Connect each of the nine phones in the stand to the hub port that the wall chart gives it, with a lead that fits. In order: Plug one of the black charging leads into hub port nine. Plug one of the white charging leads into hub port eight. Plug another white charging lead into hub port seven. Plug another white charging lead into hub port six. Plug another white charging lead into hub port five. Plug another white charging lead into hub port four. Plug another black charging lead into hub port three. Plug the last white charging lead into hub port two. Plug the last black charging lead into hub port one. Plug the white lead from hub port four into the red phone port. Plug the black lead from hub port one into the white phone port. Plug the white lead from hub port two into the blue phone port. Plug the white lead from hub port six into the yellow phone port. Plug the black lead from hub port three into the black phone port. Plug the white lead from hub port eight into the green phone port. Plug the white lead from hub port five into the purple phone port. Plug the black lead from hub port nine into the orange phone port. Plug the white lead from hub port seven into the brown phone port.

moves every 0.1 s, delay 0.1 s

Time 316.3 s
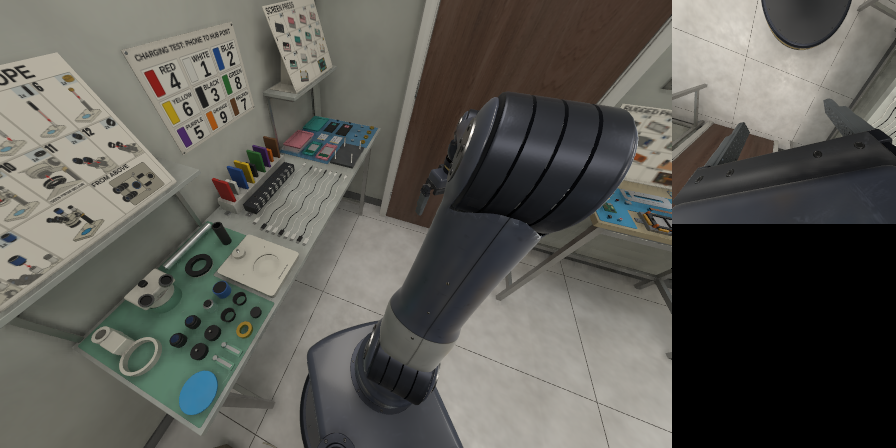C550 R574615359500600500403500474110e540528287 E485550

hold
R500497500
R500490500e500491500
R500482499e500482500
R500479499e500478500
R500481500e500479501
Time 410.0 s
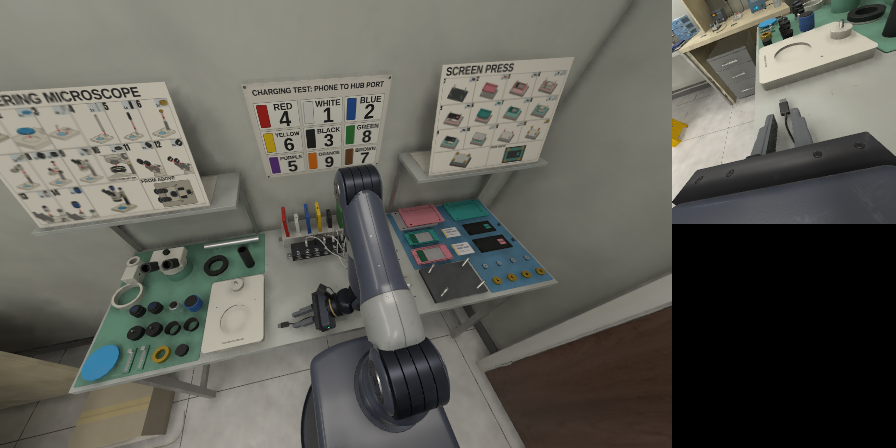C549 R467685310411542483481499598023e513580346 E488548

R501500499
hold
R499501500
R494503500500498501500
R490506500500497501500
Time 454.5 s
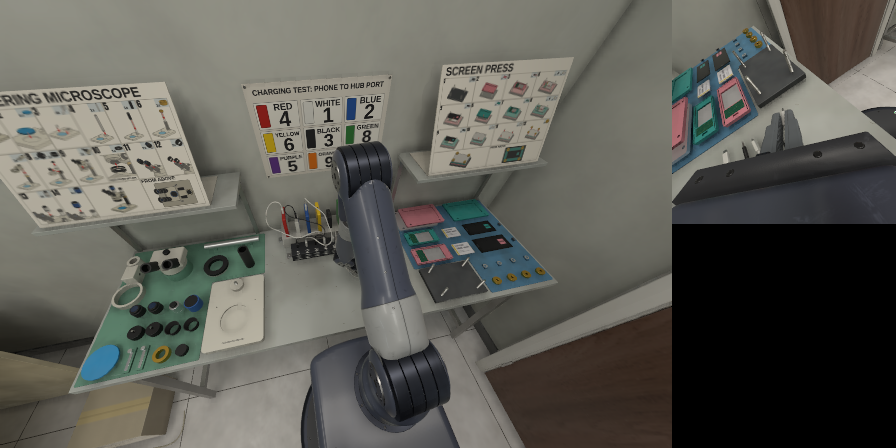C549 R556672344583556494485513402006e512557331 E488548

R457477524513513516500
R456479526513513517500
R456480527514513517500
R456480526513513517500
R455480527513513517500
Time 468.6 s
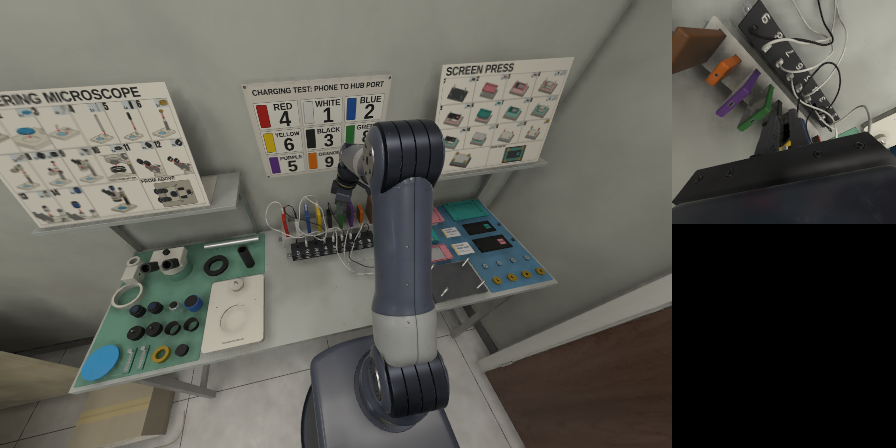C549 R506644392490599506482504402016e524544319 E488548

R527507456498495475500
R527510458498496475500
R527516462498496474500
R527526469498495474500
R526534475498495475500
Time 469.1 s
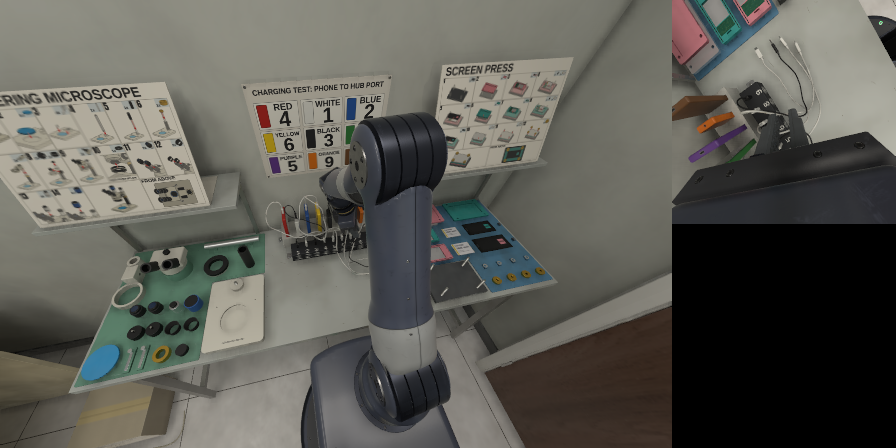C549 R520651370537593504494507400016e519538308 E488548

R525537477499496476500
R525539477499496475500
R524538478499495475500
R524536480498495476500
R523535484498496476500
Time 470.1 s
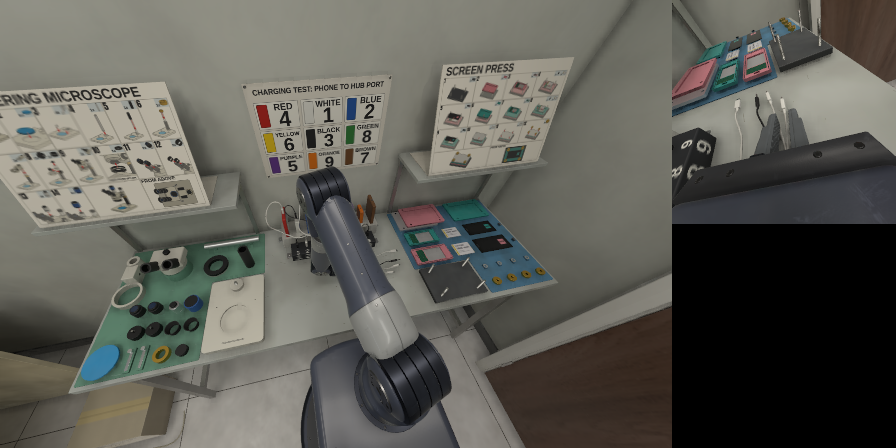C549 R542684354591540511512501401016e494577337 E488548

R500499500500500500500
hold
hold
R501500499
hold
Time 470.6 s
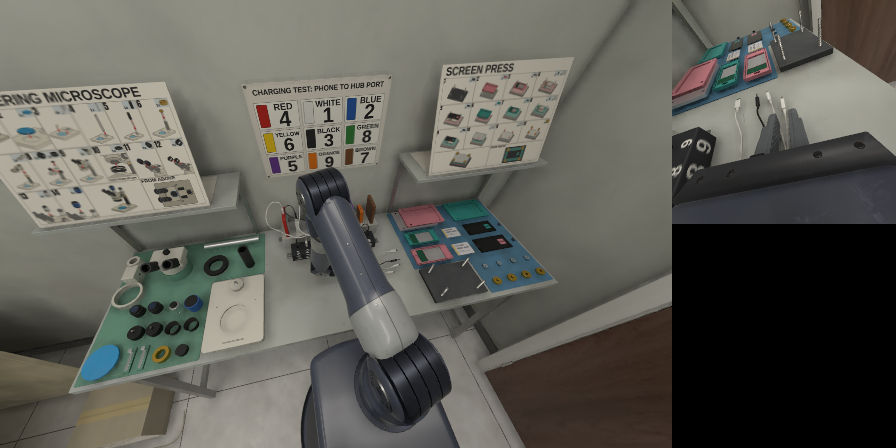C549 R542684355591540511512501401016e494577338 E488548

R508500499500499500500
R519500499500498501500
R523501499500498501500
R520503501
R514505501
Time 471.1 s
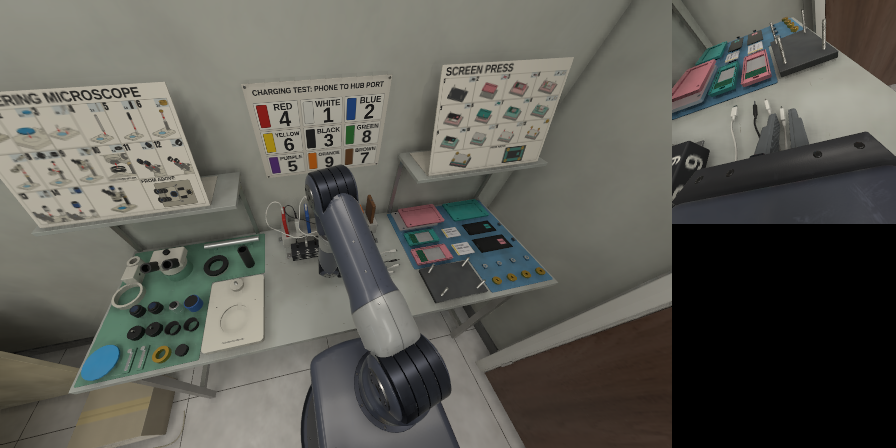C549 R549685355590541513514501401016e498577339 E488548

R510506501
R505506500
R502506500
hold
hold
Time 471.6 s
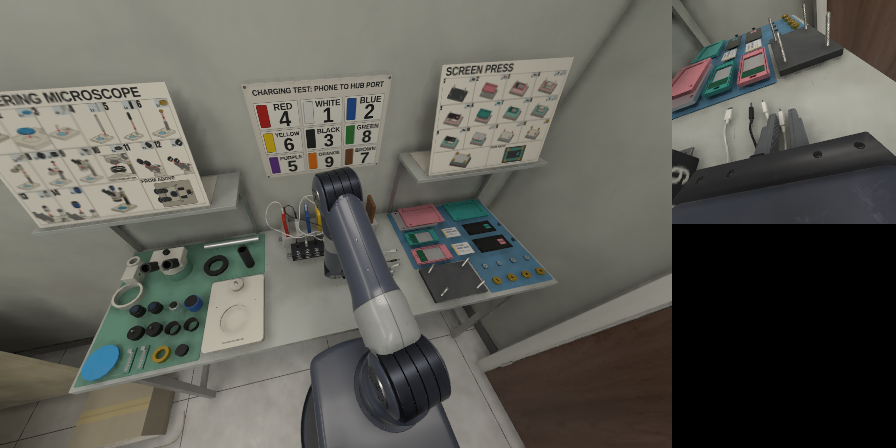C549 R553688355590541513514501401016e502580342 E488548

R501501499
R501501499500500499484
hold
hold
R501501500
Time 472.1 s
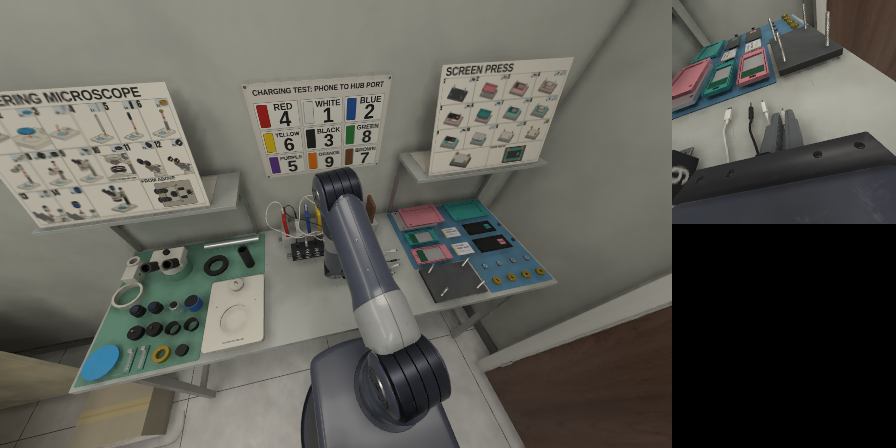C549 R553688355590541513514501401007e502580342 E488548

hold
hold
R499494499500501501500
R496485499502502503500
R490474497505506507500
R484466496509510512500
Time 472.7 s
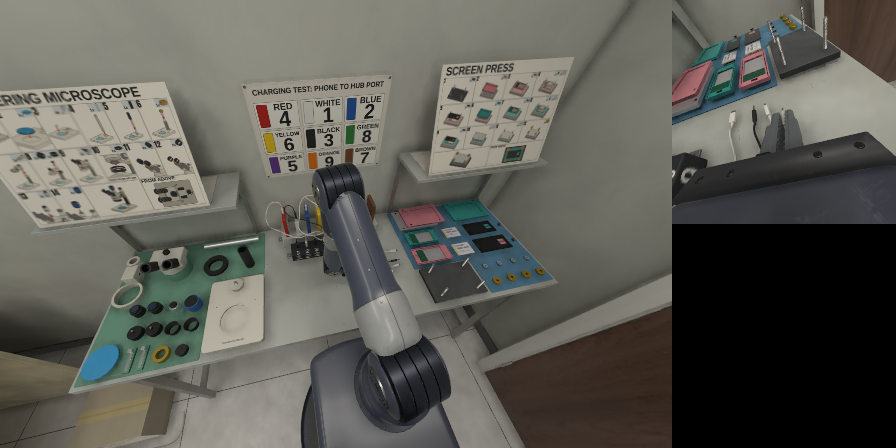C549 R551683355589544512512503401006e502576340 E488548

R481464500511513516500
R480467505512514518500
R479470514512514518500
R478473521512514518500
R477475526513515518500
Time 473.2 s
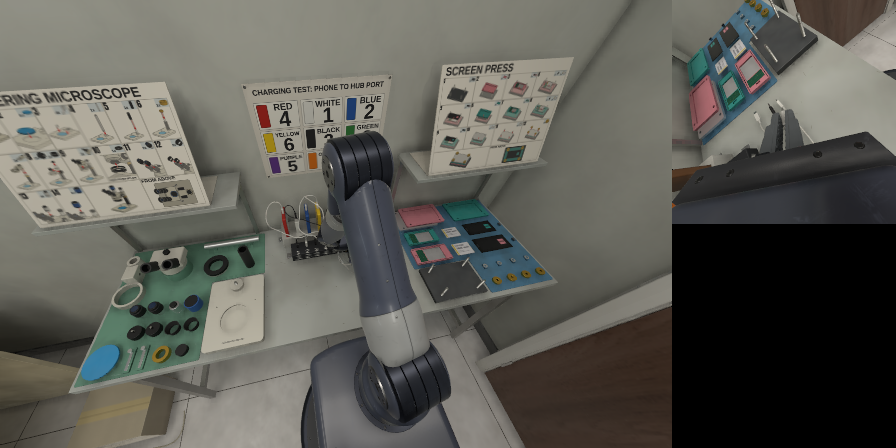C549 R540665359573568504483524404007e509551324 E488548

R477476526512514517500
R477475526512514518500
R477475526513514518500
R477476525512514518500
R477476525512514518500
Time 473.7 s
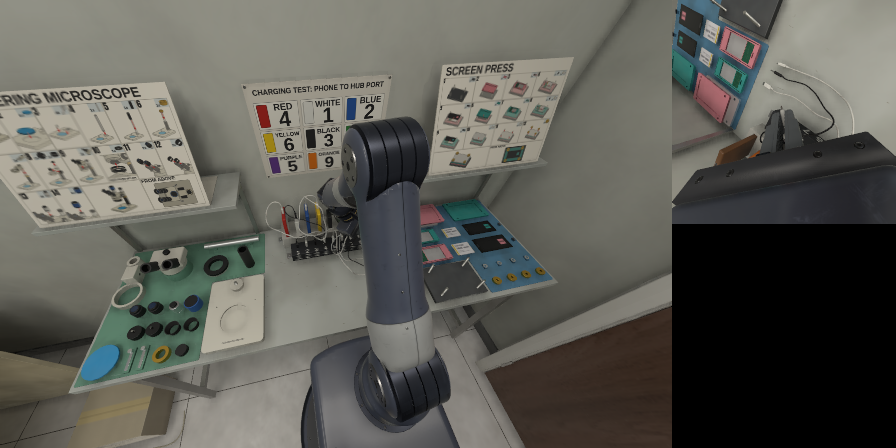C549 R527652373547588506448533421006e516541313 E488548

R477477526513514518500
R477478528513514518500
R479483530512514518500
R481489531512514518500
R482493532513514518500
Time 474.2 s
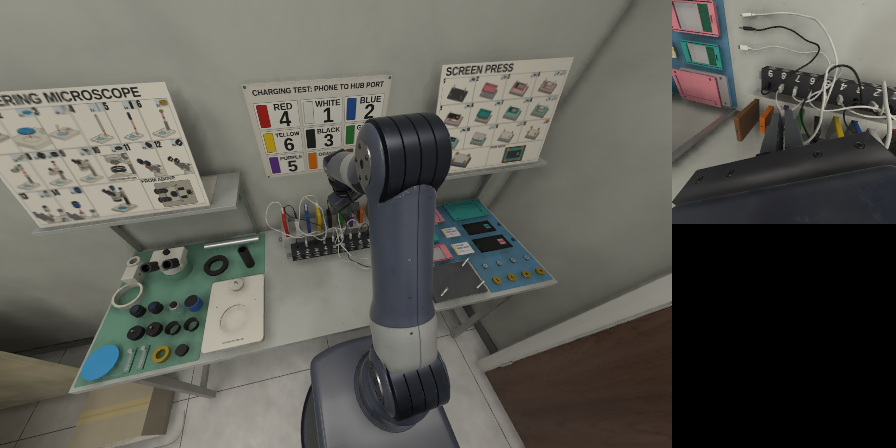C549 R514641389518597519420526446006e521538309 E488548

R483495533513514518500
R485502531512514518500
R489509528512513518500
R493511522511511514500
R496510514508508510500
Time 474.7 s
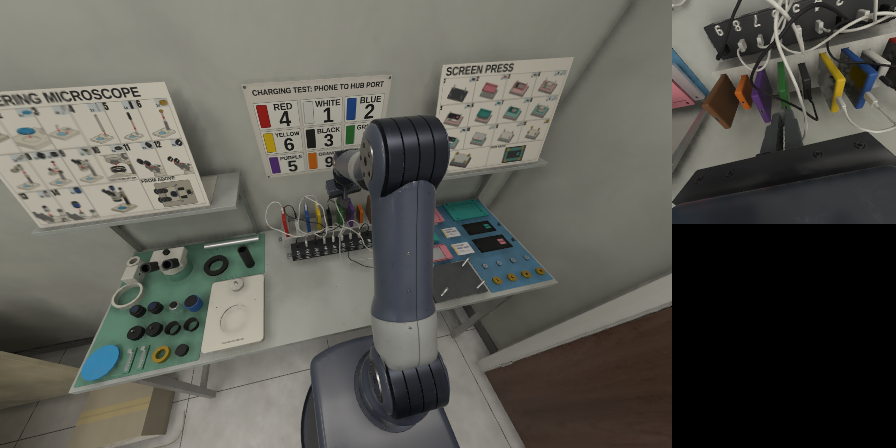C549 R506642406494592539404505474006e522541314 E488548

R499506506504504505500
hold
hold
hold
hold
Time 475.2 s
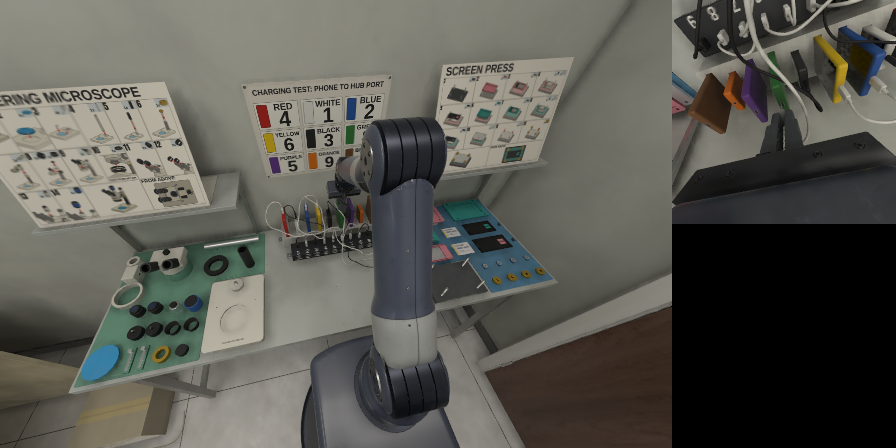C549 R505644409490589544402500479006e523542316 E488548

hold
R500499499
R499499499
hold
R500500499
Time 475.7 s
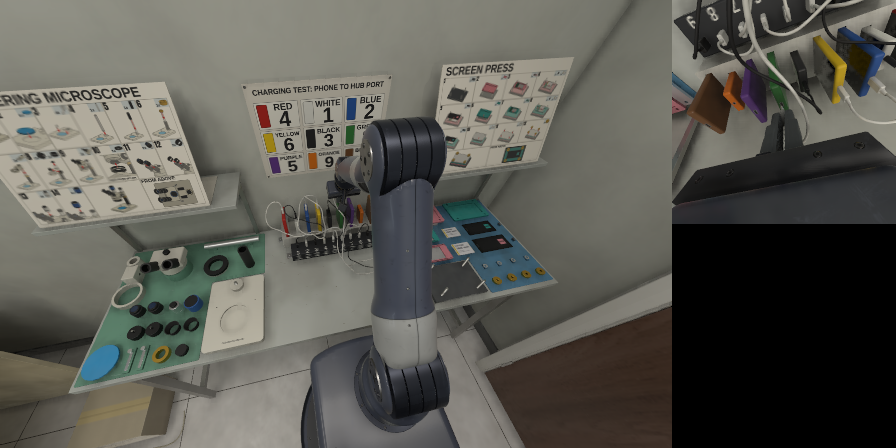C549 R505644408490589544402500479006e523542316 E488548

hold
hold
R501503499
R501506500501500501500
R501507500
R501506499
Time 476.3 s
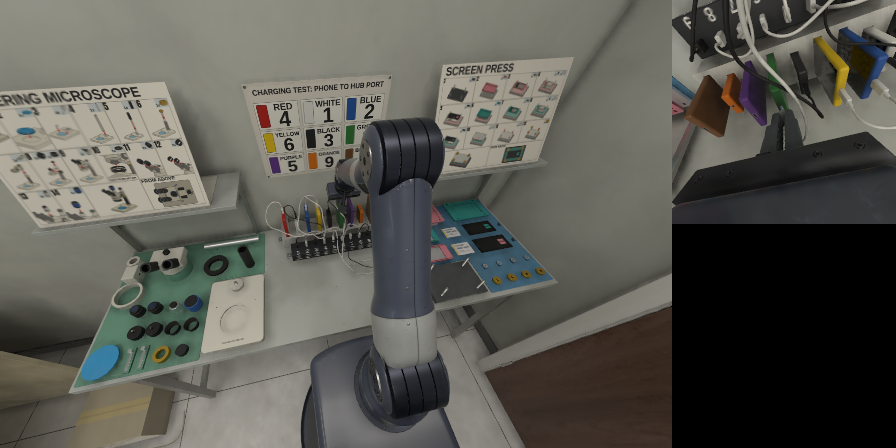C549 R505646409490589545402499479006e523542316 E488548

R501507499
R501510499
R500514499
R500516499
R501513498
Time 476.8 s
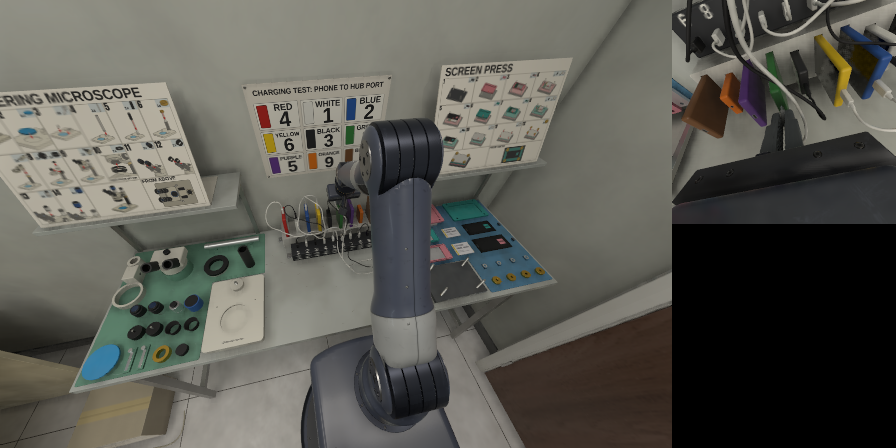C548 R504647410489588547402499479007e523543318 E488548

R501509497
R501508497
hold
hold
R501501497
R501495497
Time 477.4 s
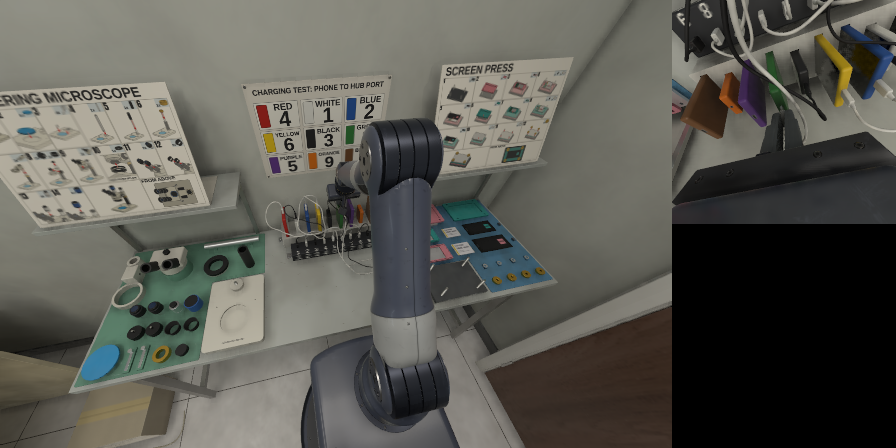C549 R505647409489588546402499479006e523543317 E488548

R500495498
R500496499
hold
hold
R501500500500500499500
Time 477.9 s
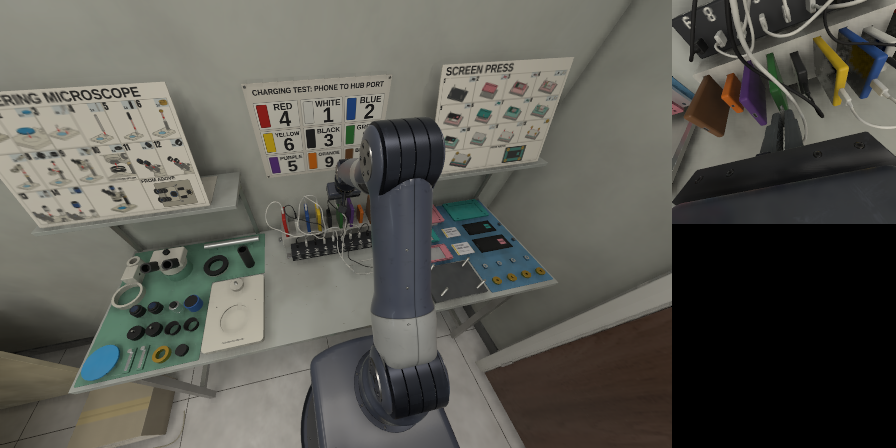C549 R505646408490589545402499479006e523542316 E488548

R501501501
R501503501
R501505500
R501507500500499500500
R500509499
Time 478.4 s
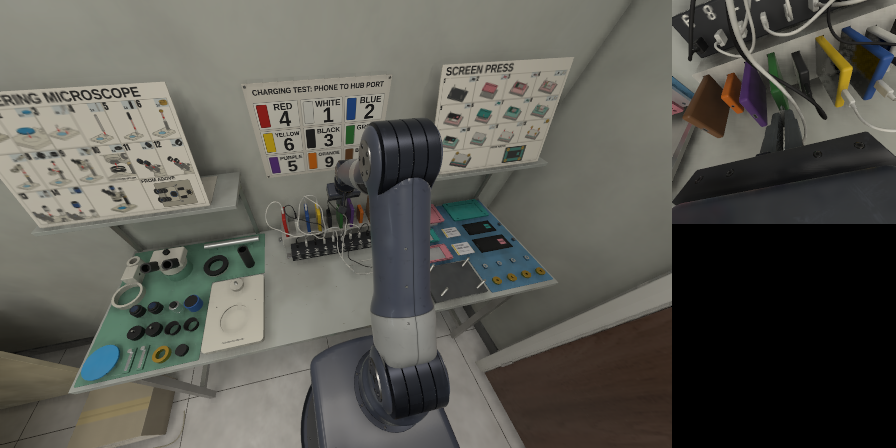C549 R505647409491589545402500479006e522543317 E488548

R501512498
R501514498
R501511498
R501508498
R501507498
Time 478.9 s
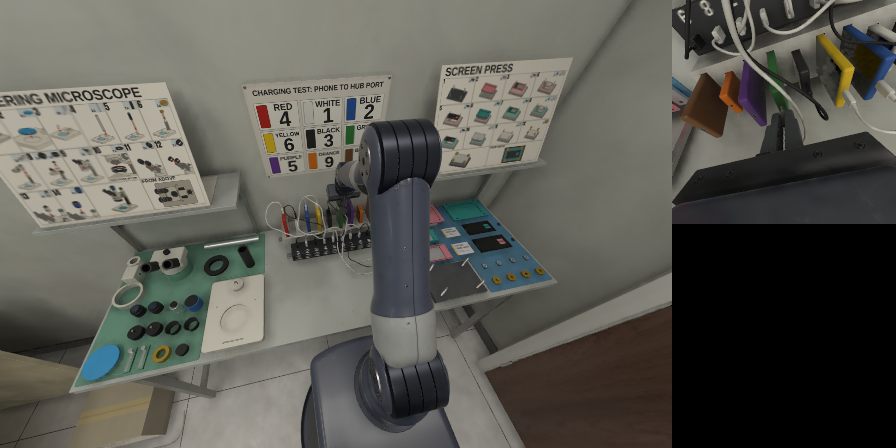C549 R505647410490588546402500478006e522543318 E488548

hold
hold
R500500497
R500495497
R501494499
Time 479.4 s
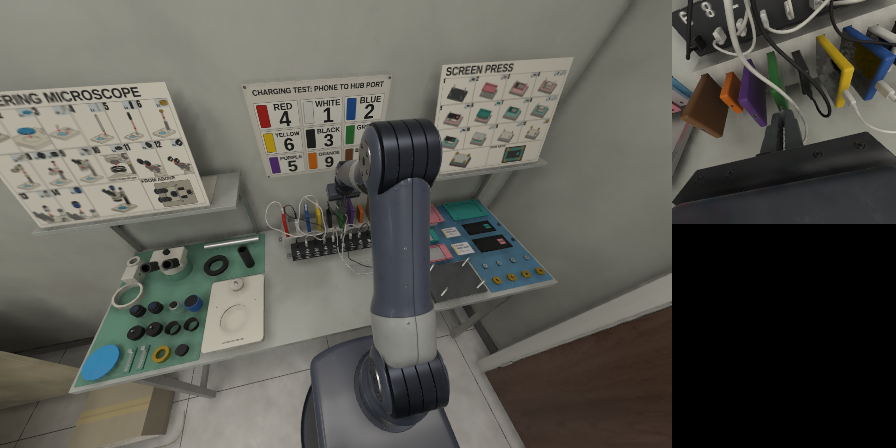C549 R505647409490589545402500478006e523543317 E488548

R501496500
hold
hold
R500500497500501500500
R500501496
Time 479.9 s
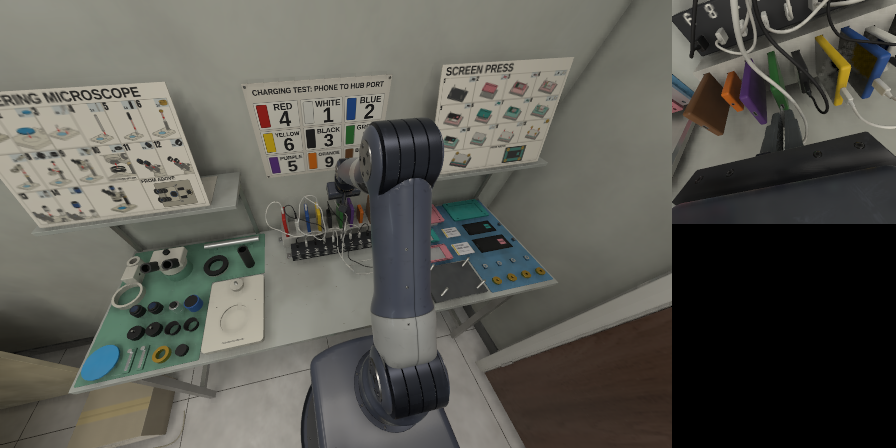C549 R505646409490589544402500478006e523543317 E488548

R501502497
R501504498
R501507499
R501508499
R501512499
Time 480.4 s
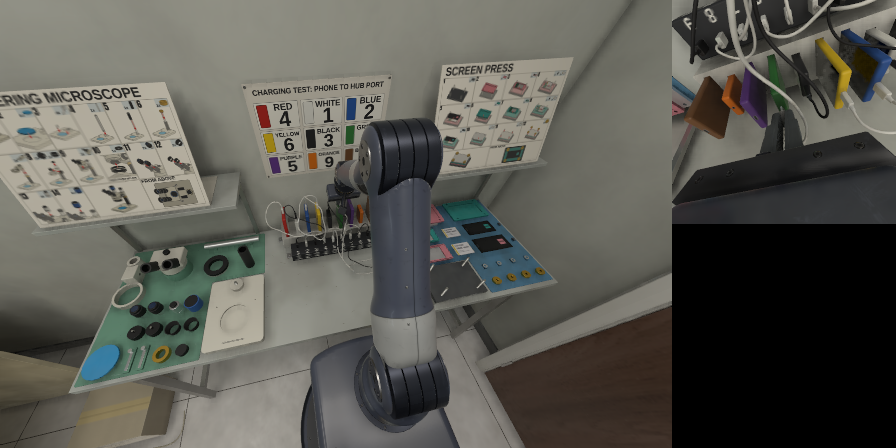C549 R505647409491589545402500479006e522543317 E488548

R500514499
R500511499
R501508499
R501507499
hold
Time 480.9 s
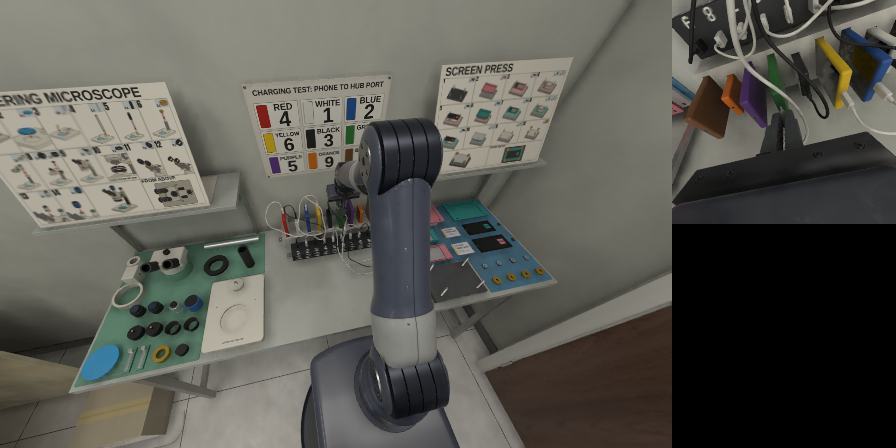C549 R505647409490589545402500479006e522543317 E488548

hold
R501500498
R501495498
R500494500
hold
R501498499
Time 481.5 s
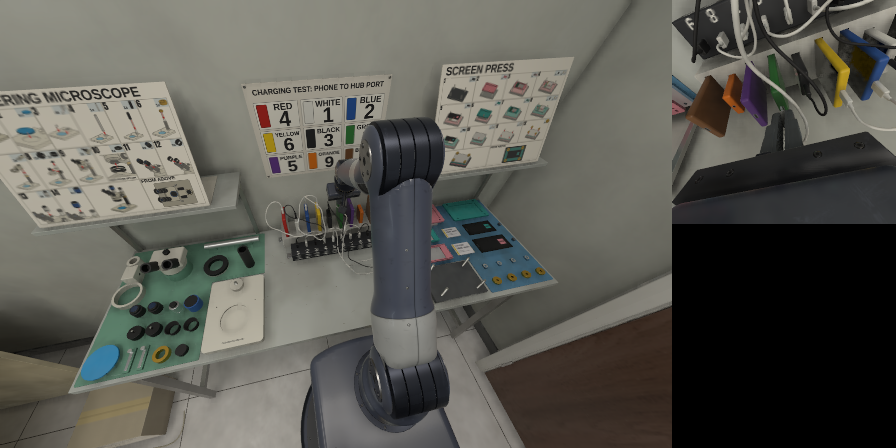C549 R505646408491589544402500479006e523542316 E488548

R501499499
hold
hold
R500501500
R499502501
R499503500
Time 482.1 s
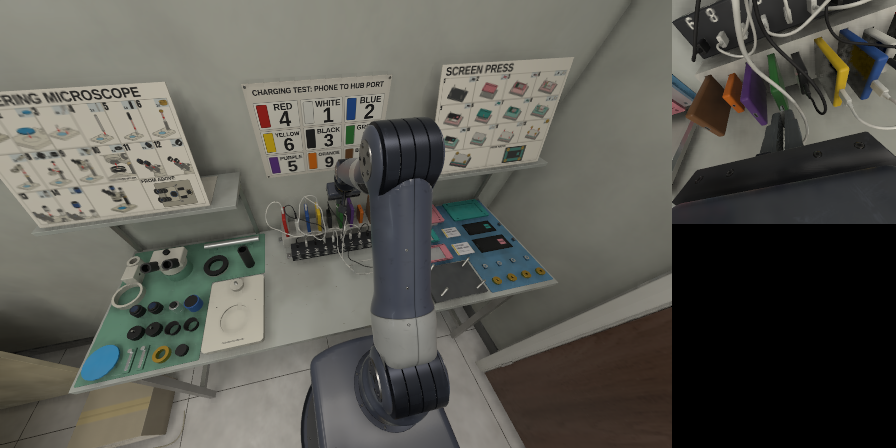C549 R505646408491589544402500479006e523542316 E488548

R500505499
R501507499
R501509499500500501500
R501512499
R501514499
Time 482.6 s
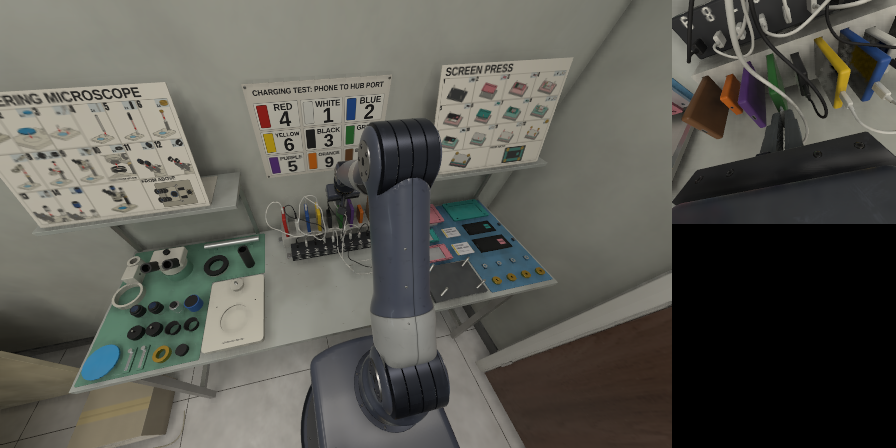C549 R504647409490589545402500479006e522543318 E488548

R501512499
R501508499
hold
hold
R501501499
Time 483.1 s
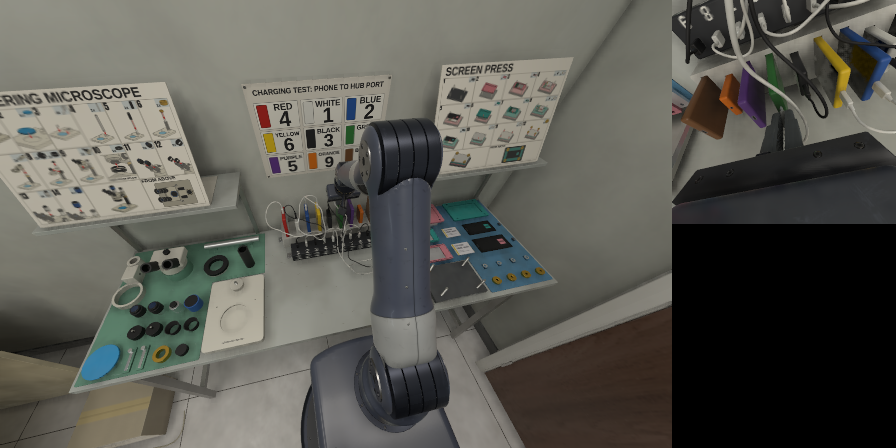C549 R504647409490588546402499479006e522543317 E488548

R501495499
R500494499
R500496499
hold
hold
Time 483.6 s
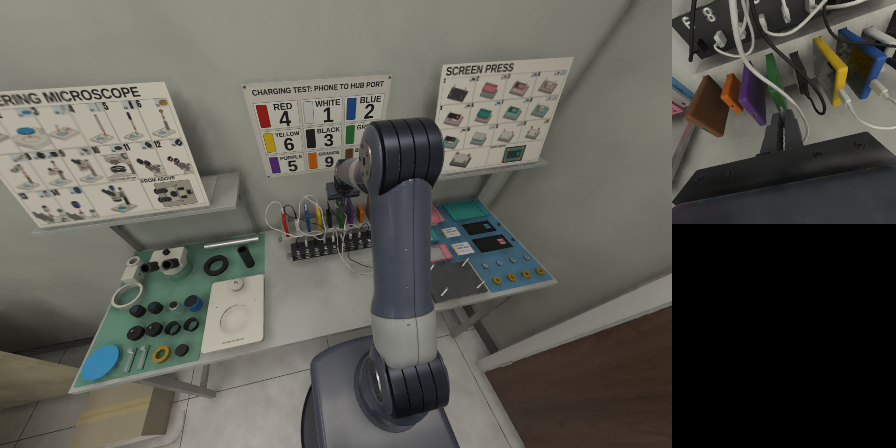C549 R504646409490589544402500479006e523542316 E488548

R503500500
R504501500500500499500
R503503500
R501505499
R500507499
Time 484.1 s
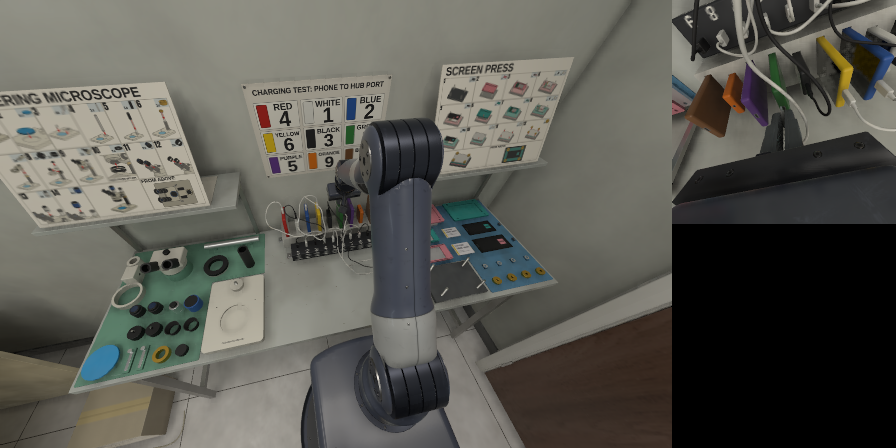C549 R505647409491589544402500479006e523543317 E488548

R500508499
R501512499
R501514499
R500511499
R500508499
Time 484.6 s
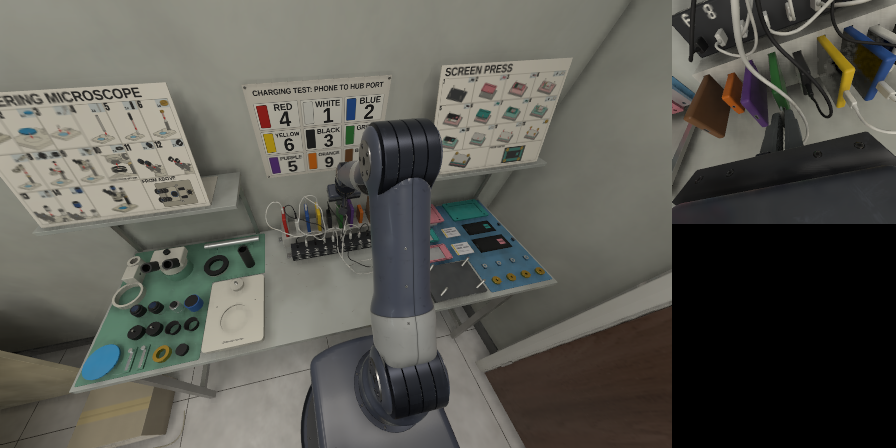C548 R505647410490588546402500479006e522543318 E488548

R500507499
hold
hold
R500502498
R500496497499499499500
R502486492497497496500
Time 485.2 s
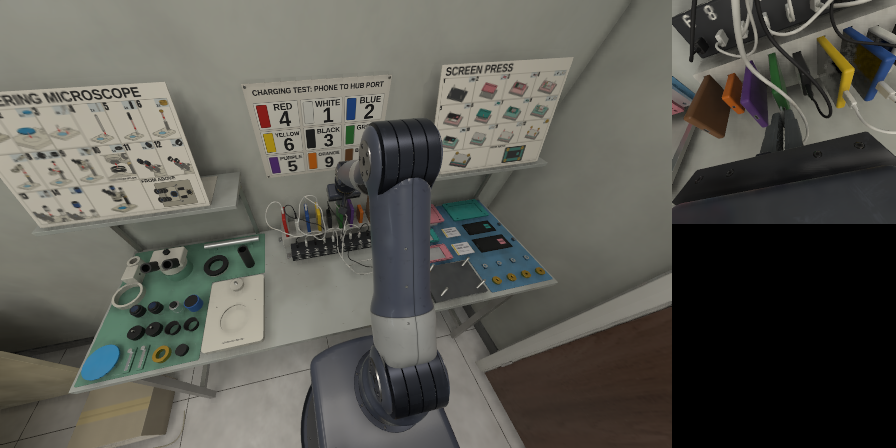C549 R505647409491589545402500479006e523543317 E488548

R505478484494494492500
R510482474491490487500
R515489466488486483500
R518498462487485481500
R521505461487486481500
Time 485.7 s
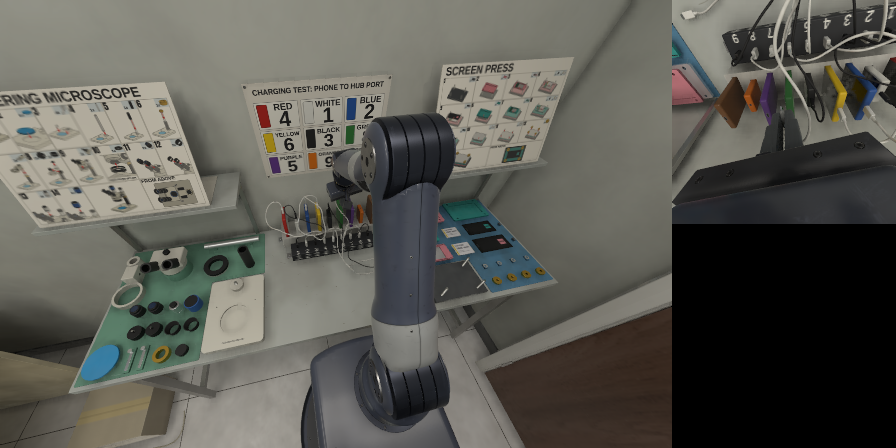C549 R509640398502595532408515463006e523538310 E488548

R522510464487486481500
R524515466486485481500
R524520469486485481500
R525523472487486481500
R524523473487486481500
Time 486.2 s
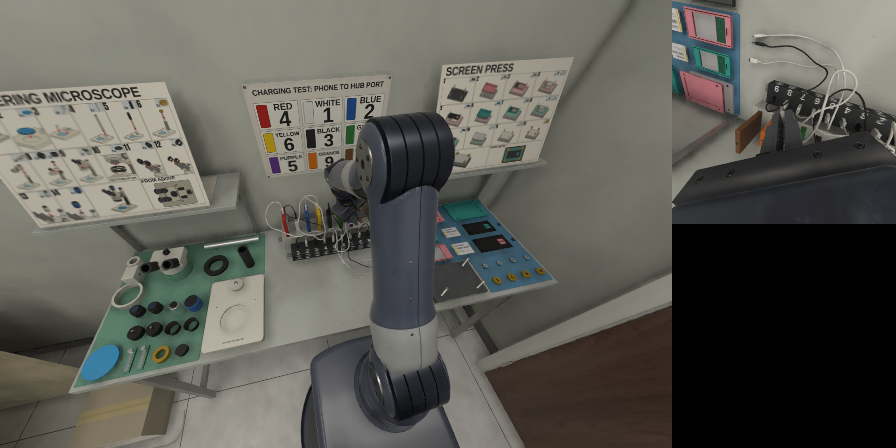C549 R521646379531594513432531434006e520538309 E488548

R525524473487485481500
R525524473487485481500
R524524473487485481500
R523523474487486481500
R523523474487486481500
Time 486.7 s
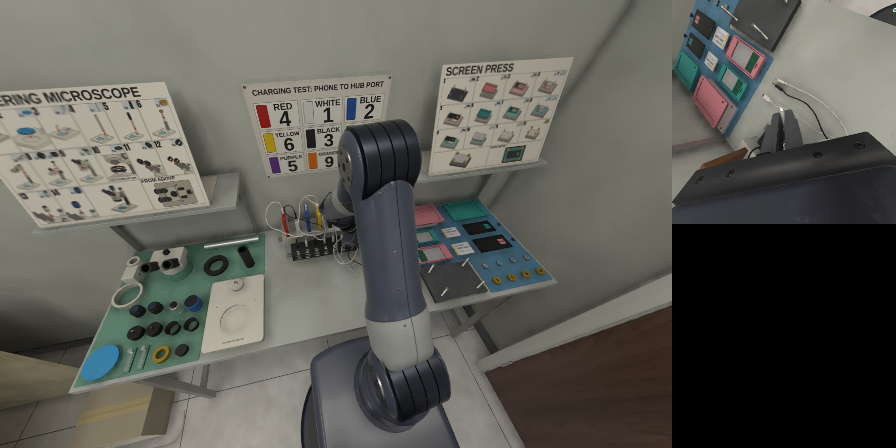C549 R535660365561579504466531411006e514544317 E488548

R524525476487485481500
R523527481487485481500
R521531490488486482500
R521534497488486482500
R517531502490489486500
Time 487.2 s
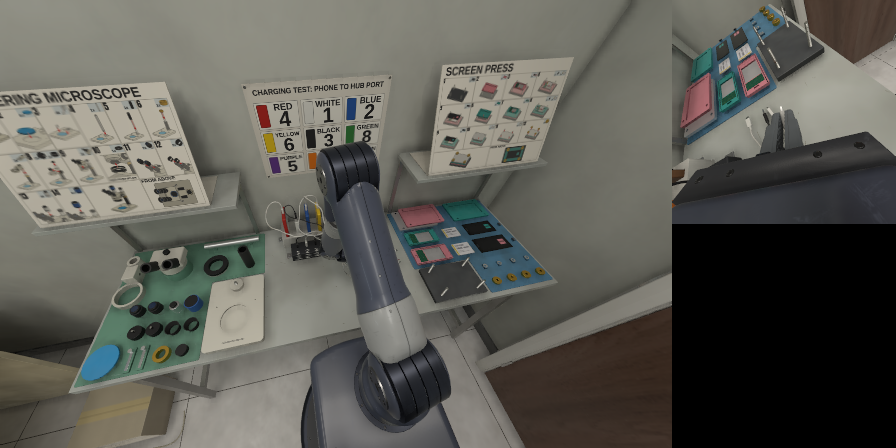C549 R547675354584554508501513401006e505561332 E488548

R513527502493492490500
R508518501496495494500
R504509500
R502505499
hold
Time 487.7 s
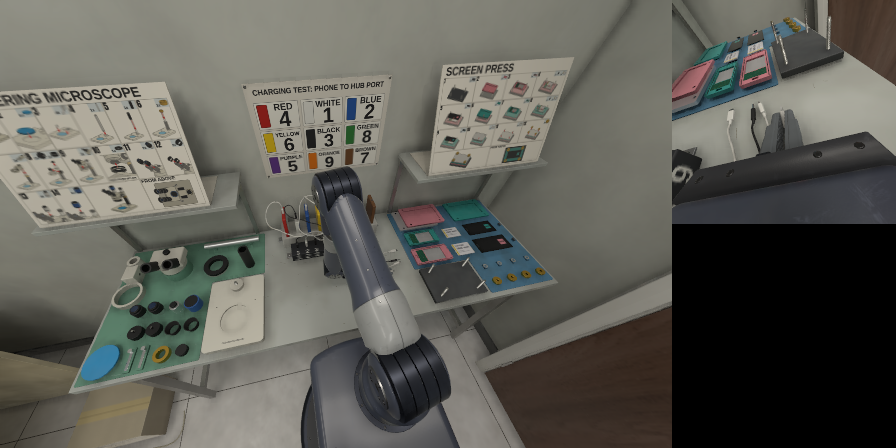C549 R553687355591540514515500401006e501580342 E488548

hold
hold
R502504499500501501510
R502505499
hold
hold
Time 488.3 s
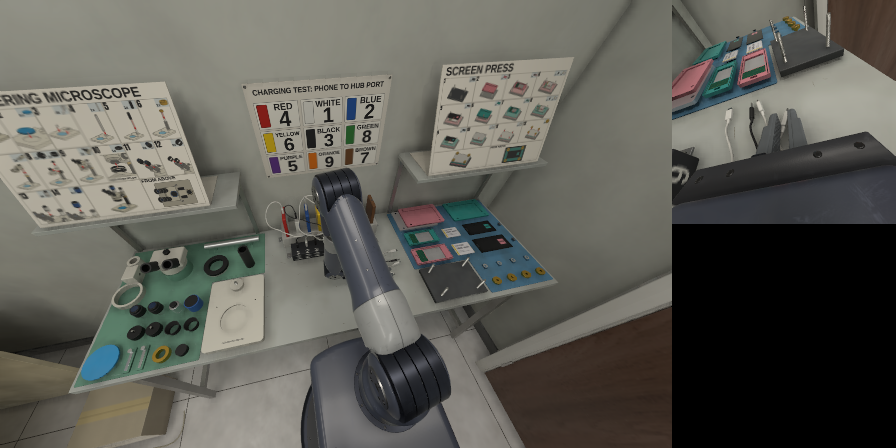C549 R553688355591539513514501401015e501581343 E488548

hold
hold
R501501500500500501484
R501500500
hold
hold
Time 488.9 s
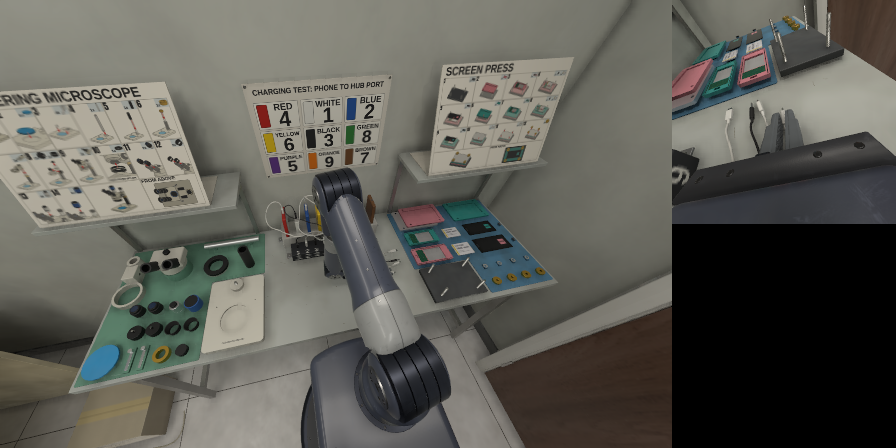C549 R553688355591540513514501401007e501580343 E488548

hold
hold
R499493499
R496485498502502503500
R491476497505505507500
R487471496507509511500
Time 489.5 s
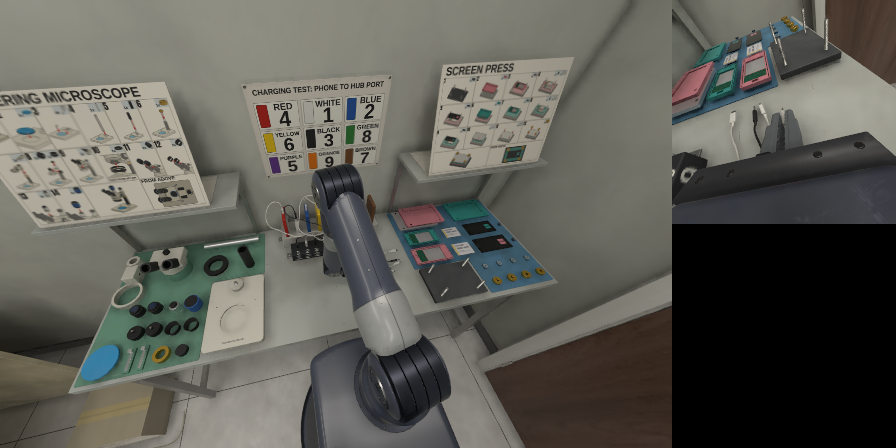C549 R551684355590543512512503401006e502577341 E488548

R484469497509511513500
R483469501510512514500
R483473508510512515500
R482477515510512515500
R482479519510512515500
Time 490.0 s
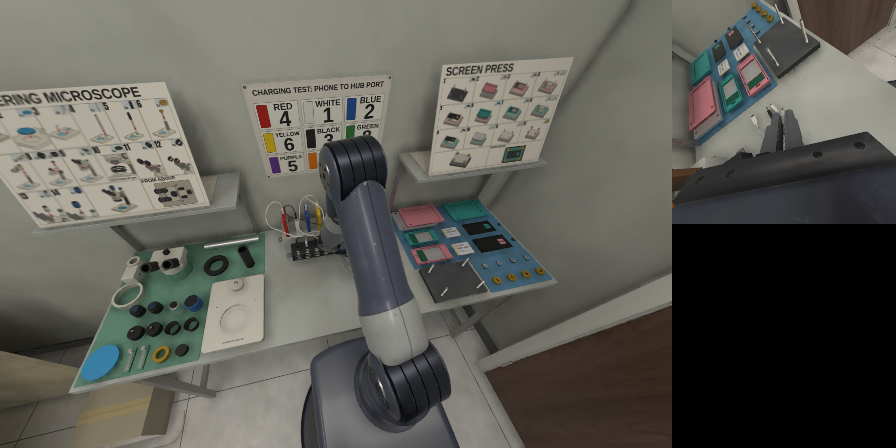C549 R542668357577563504488521403006e508554326 E488548

R481478521511512515500
R481478522511512515500
R481479522510512515500
R481480521510511515500
R481479521511511515500
